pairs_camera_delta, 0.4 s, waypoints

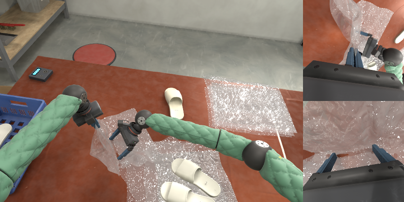R -174 227 1137, -68 68 28, -43 -67 60, 110. L -239 107 1007, 20 59 78, 88 -46 13, 2. Camera 1004, 7 -69 -72

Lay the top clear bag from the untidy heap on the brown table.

R: position x=+0 y=+3 z=+2 rotation rx=-0.2 ry=+0.3 rz=-0.3 grip=+1 | L: position x=+51 y=-21 z=+12 rotation rx=-6.8 ry=-10.6 rz=+9.3 grip=-2
